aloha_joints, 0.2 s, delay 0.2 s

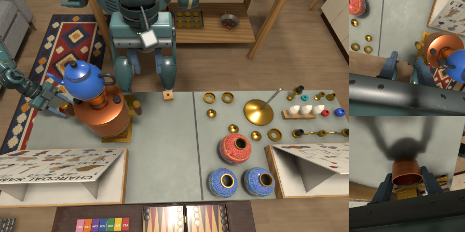R joints 89 80 -123 105 -59 39 -76, 381 -317 45, 15 56 -82, -96 26 0, 55. L joints 120 22 -90 79 -69 104 59, 481 84 425, 10 0 -100, 0 -100 0, 38. Torso joints 357. Base. Camera 777 130 770, -43 4 -90, 3 100 2
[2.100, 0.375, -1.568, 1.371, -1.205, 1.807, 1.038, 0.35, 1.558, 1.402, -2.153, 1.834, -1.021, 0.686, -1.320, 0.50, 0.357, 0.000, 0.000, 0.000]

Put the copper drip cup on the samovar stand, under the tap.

[2.025, 0.576, -1.600, 1.410, -1.239, 1.839, 0.871, 0.35, 1.591, 1.334, -2.167, 2.094, -1.365, 0.573, -0.835, 0.42, 0.357, 0.000, 0.000, 0.000]
